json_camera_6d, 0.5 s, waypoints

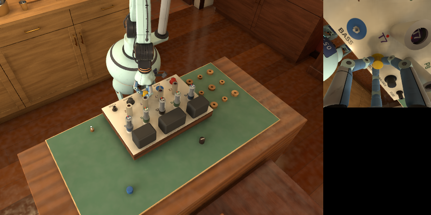R -79 -73 1249, -3 64 77, -43 69 -59, 18, tips 0 -16 144, 14 11 144, -16 5 145. Base. Camera 999, 3 -64 -77
{"arm": {"position": [-0.079, -0.073, 1.249], "rotation": [0.903, 0.346, -0.254, -0.429, 0.687, -0.586], "gripper": 0.018, "thumb": [0.000, -0.016, 0.144], "index": [0.014, 0.011, 0.144], "middle": [-0.016, 0.005, 0.145]}, "base": [0.000, 0.000, 0.000]}

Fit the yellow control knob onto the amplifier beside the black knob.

{"arm": {"position": [-0.079, -0.073, 1.249], "rotation": [0.902, 0.348, -0.256, -0.431, 0.686, -0.586], "gripper": 0.027, "thumb": [0.000, -0.021, 0.145], "index": [0.019, 0.014, 0.145], "middle": [-0.021, 0.008, 0.146]}, "base": [0.000, 0.000, 0.000]}
